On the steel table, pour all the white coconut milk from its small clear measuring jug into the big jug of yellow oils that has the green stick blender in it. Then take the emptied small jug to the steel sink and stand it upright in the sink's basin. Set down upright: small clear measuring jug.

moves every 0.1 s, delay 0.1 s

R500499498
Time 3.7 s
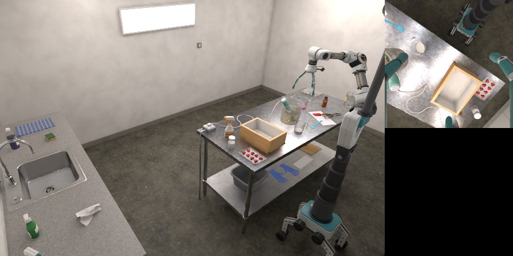C531 R723699728500600500423500436175t500404700i583548700m417548700e811644737

R501501499500501500500t500506500i495497500m505497500
R502505501500502500500t500512500i490494500m510494500
R506512505499504500500t500512500i490494500m510494500
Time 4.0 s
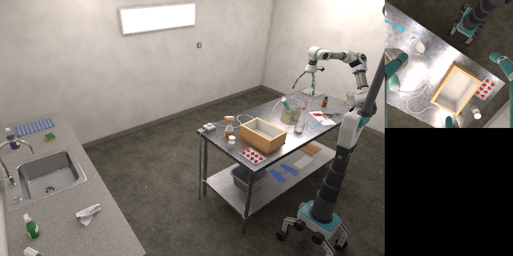C531 R723699728500600500423500436175t500406700i582547700m418547700e812644737

R510519510498507501500t500504501i495497501m505497501
R515529517497511502500t500517502i478487503m522487503
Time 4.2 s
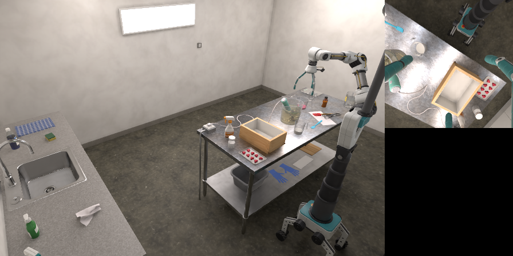C531 R723701728500600499422499438156t500415700i573542700m427542700e813645738

R520538522496514502500t500502500i497499500m503499500e532522517
R524547527495517503500t500515501i482490502m518490502e538527519
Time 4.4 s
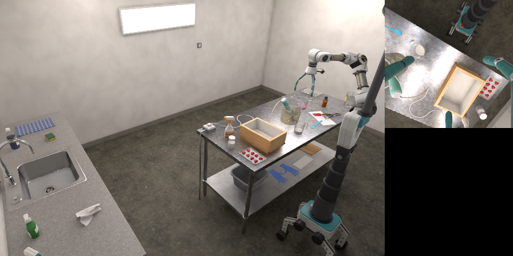C531 R726706731499600498418498443145t500420701i568539701m432539701e816648740

R527554530495520504500t500493498i510506497m490506497e543532519
R530558532494521504500e547538519
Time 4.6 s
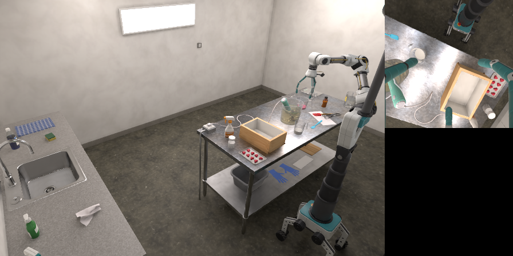C531 R730714736497600495413495451133t500425701i562536702m438536702e823652743

R532559533495521504500e548542516
R532559532495521505500e549545513
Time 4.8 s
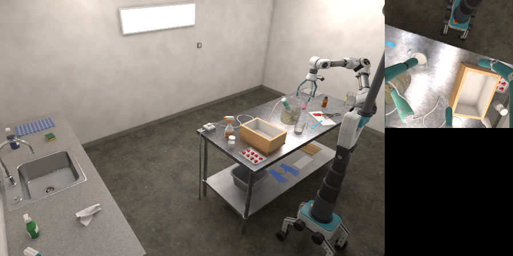C531 R735725742493599492407490464141t500421700i566538700m434538700e831659747

R532560531496521505500t500499500e549547509
R532559531496522506500e549549505
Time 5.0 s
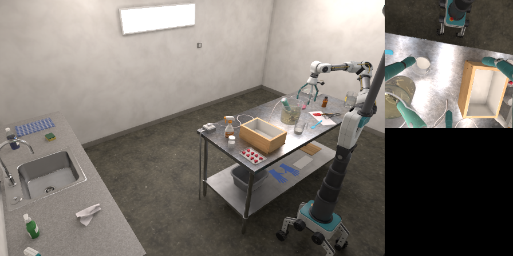C531 R741736749489599489404487477148t500419699i569540699m431540699e839667750

R532560531497522506500m499500500e548551501
R531560529497521506500i501500500e548557498
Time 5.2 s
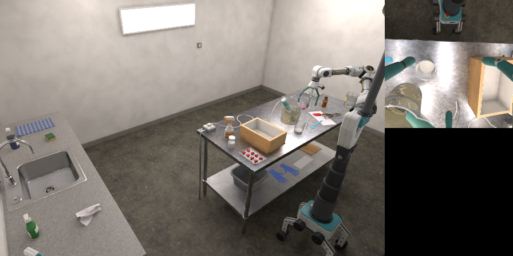C531 R746747755484598488402483491149t500419699i570540699m430540699e848675751

R531562527498521506500e544561495
R526561524498520506500e540560492
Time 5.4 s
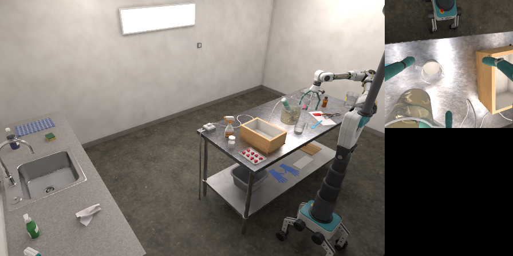C531 R751758761478597488402479505149t500418699i570540699m430540699e857685751

R520558520499519506500
R512551514500516505500
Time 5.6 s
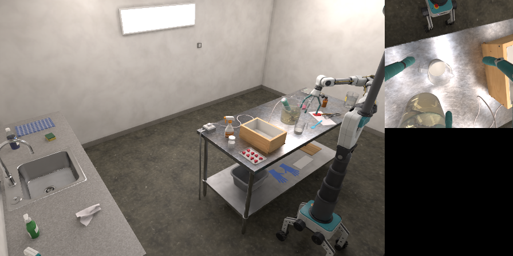C531 R756770766473596489405476518150t500418699i570540699m430540699e864696750

R504542507500512503500
R499531502500509502500
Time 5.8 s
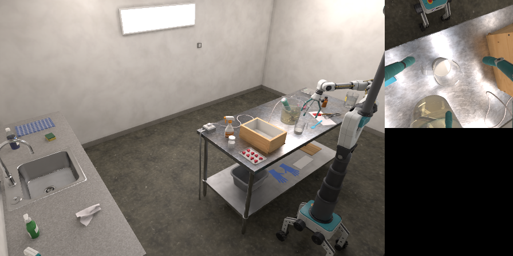C531 R759780770469595492408473528150t500418699i570540699m430540699e868703748

R496521500
R497511499501503501500
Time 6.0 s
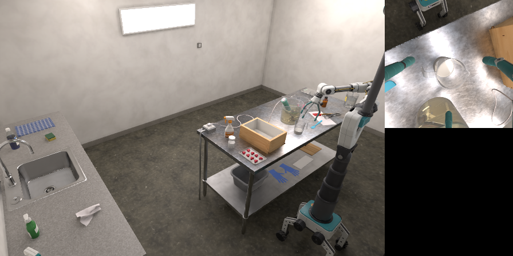C531 R759787771468594493410472534150t500418699i570540699m430540699e869705748

R498504498
hold
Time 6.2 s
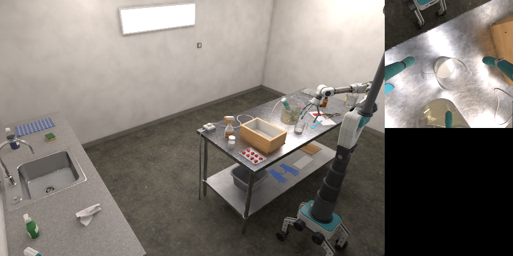C531 R758789771467594494411471536150t500418699i570540699m430540699e868705748

hold
hold
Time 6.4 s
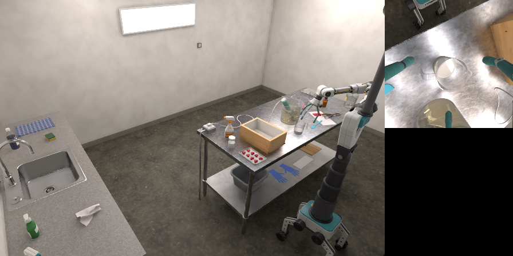C531 R758790771467594495411471536150t500418699i570540699m430540699e869706748

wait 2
R500497497
hold
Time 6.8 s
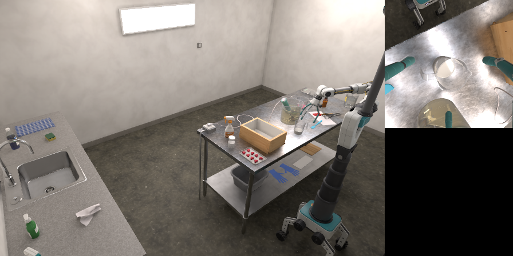C531 R758790771467594495411471536150t500418699i570540699m430540699e869706748

hold
hold
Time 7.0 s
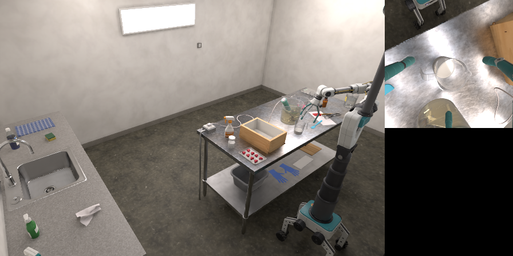C531 R758789770467594495411471536150t500418699i570540699m430540699e869706748

R499500498
R498503498
R497508498
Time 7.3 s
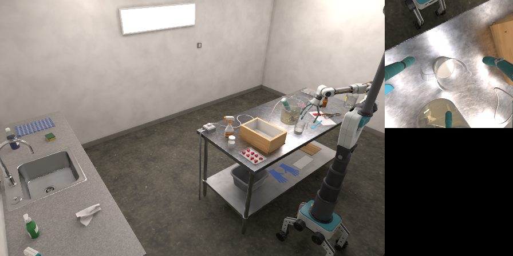C531 R758789770467594495411471536150t500418699i570540699m430540699e869706748

R495517498500501501500
R493527498
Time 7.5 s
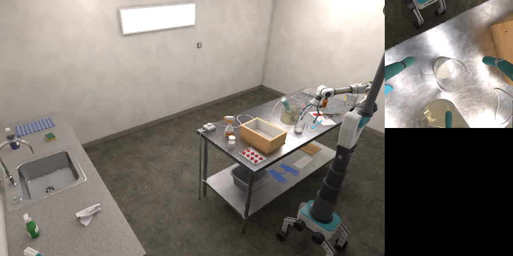C531 R757791770467594495411471536150t500418699i570540699m430540699e868706749

R491534496e491513507
R488538495e488515509
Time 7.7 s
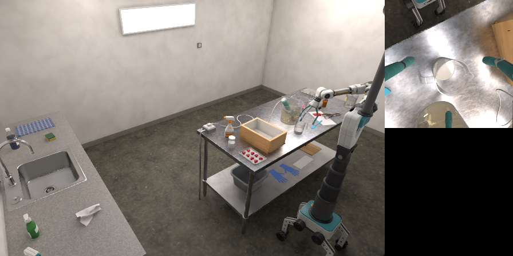C531 R756795770466594495412470537150t500418699i570540699m430540699e867706750

R488537494e486512509
R489532494
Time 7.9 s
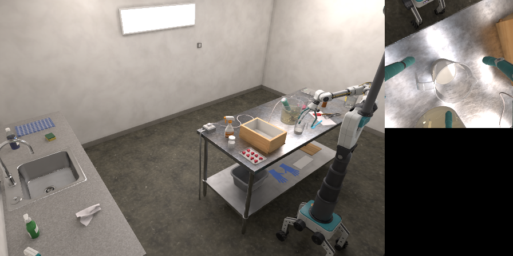C531 R754802770466594495412470537150t500418699i570540699m430540699e864709751

R492523494
R494515495
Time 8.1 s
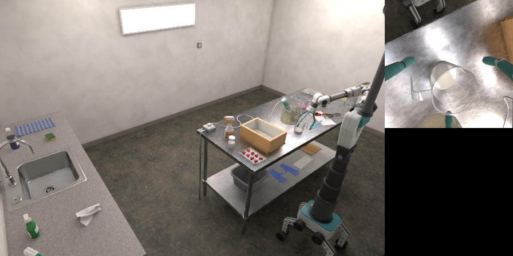C531 R752809769466594495412470537150t500418699i570540699m430540699e861710753

R497508497
hold
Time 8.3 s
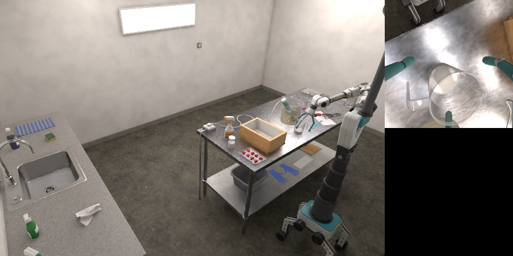C531 R751812768466594495412470537150t500418699i570540699m430540699e859711754

R500500498
hold
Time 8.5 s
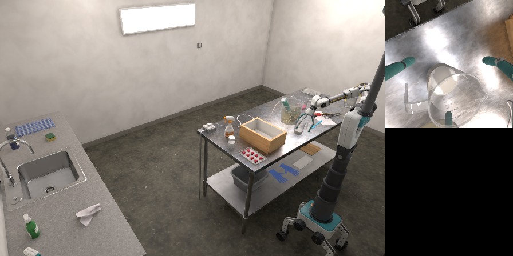C531 R751814768466594495412470537150t500418699i570540699m430540699e859711754

hold
Rt500519502i484491502m515492502
Rt500525503i479488503
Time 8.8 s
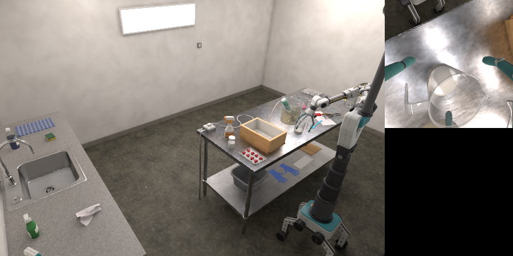C531 R751813768466594495412470537150t500418699i570540699m430540699e859711754

Rt500525502i479488502m513493501
Rt500524500i479488500m508495499
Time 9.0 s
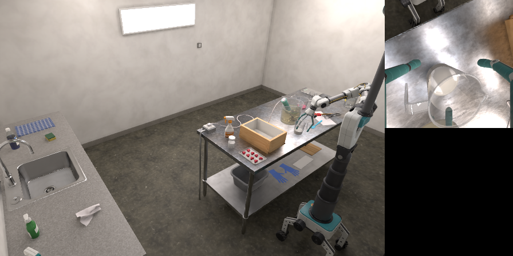C531 R751813768466594495412470537119t500436702i557533701m441534701e859711754

Rt500518498i482490499m507496498
Rt500514497i486492498m507496498
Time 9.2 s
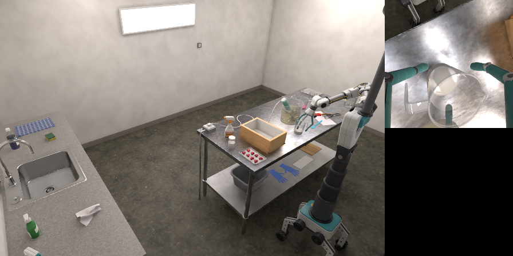C531 R751813768466594495412470537097t500450702i545526702m445532701e859711754

Rt500509498i492496498m507496498
Rt500513497i489493497m509495499
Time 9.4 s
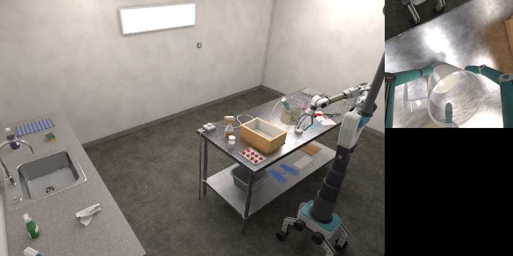C531 R751814768466594495412470537083t500459701i537521701m448530699e859711754

R499498498500500500500t500517496i486491496m511494499
Rt500519496i483489497m513493501
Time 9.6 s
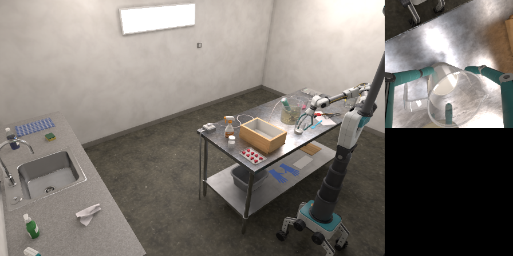C531 R751814768466594495412470537082t500460700i536522700m448530698e859711754

Rt500521496i481486496m515490502
Rt500519497i481487496m515489502
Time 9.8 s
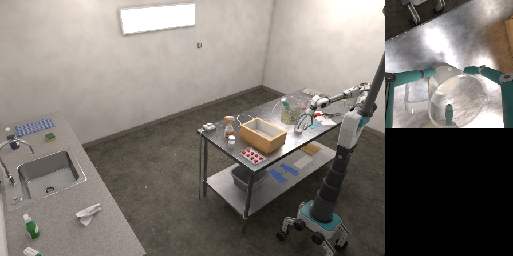C531 R751814768466594495412470537079t500465699i534519699m446533698e859711755

Rt500515499i481488496m518487501
R500497498
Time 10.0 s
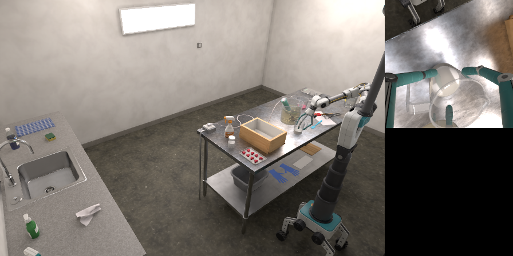C531 R751814768466594495412470537076t500468698i532517700m443534700e859711755

R500494499
R500489499
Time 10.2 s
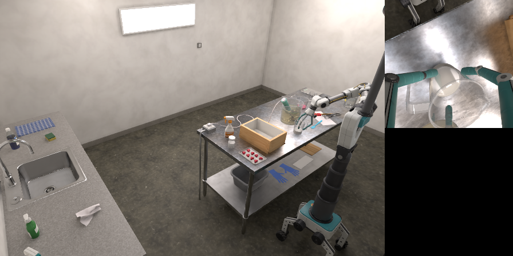C531 R751813768466594495412470537076t500468700i531516700m442533700e859711755

R500478499
R500468499500499500500
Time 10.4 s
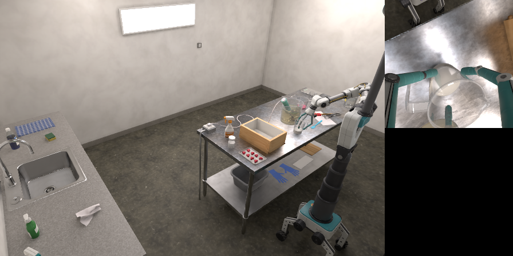C531 R751812768466594494412470537076t500468700i531516700m442532700e859711754

R500454500500496499500
R499444502501492498500
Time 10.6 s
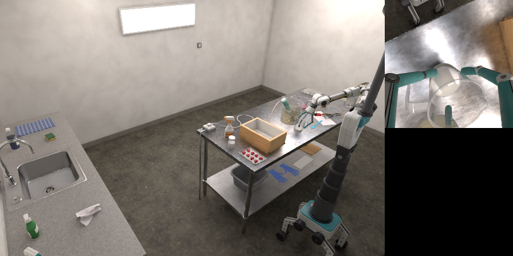C531 R751807768466594494412470537076t500468700i531516700m442532700e861710754

R498435506502483495500e495476501
R498431510502476493500
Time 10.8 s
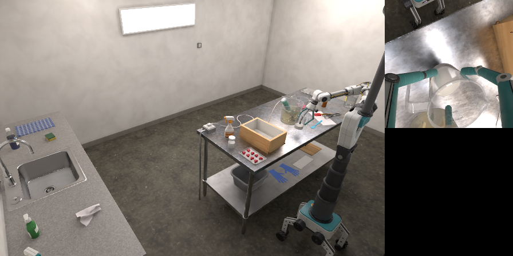C531 R751798769467594493410471533076t500468700i531516700m442532700e862708753

R496429513503470492500
R496429514504467492500
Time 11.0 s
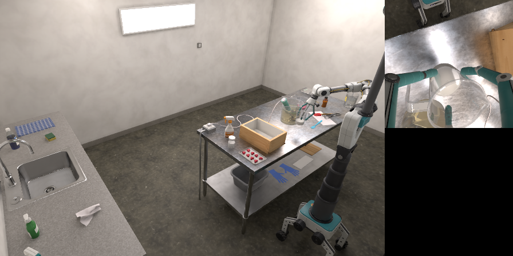C531 R751786771471595491406474520076t500468700i531516700m442532700e859703754

R495429515505466492500e469468508
R495429516505466492500e465466507
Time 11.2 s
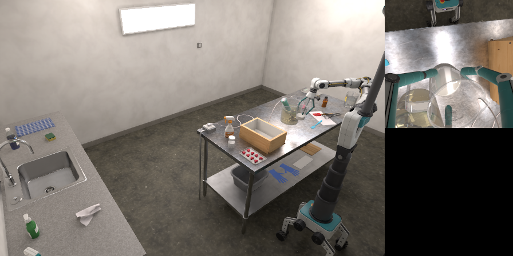C531 R751773773478597488402478500076t500468700i531516700m442532700e854697755

R493432518506466493500e465468505
R493436519507467493500e466471503
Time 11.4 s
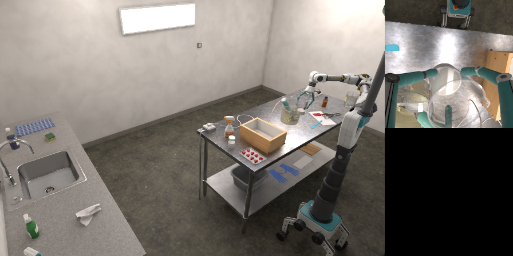C531 R750761777485598487404483478076t500468700i531516700m442532700e848691757

R492444523509467494500e468476502
R492452527510468495500e470479501
